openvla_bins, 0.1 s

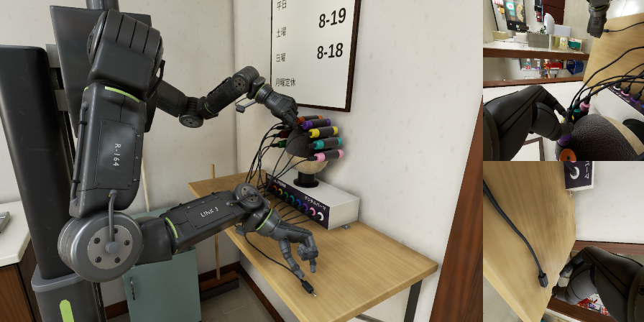R 141 237 583, 32 87 -37, 89 -15 43, 10, tips 13 24 104, 13 56 105, 5 37 62, -8 33 55, -18 33 50. L 158 -110 828, 62 60 51, -46 -25 85, 3, tips 13 -28 104, 14 -49 105, 6 -38 53, -8 -35 47, -18 -35 42. Base. Camera 444, -2 -96 -29

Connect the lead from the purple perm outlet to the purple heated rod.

127 132 130 128 131 129 32 128 128 128 128 128 128 128 128 128 128 128 128 128 128 128 130 128 129 128 128 128 0 128 128 128 128 128 128 128 128 128 128 128 128 128 128 128 128 128 128
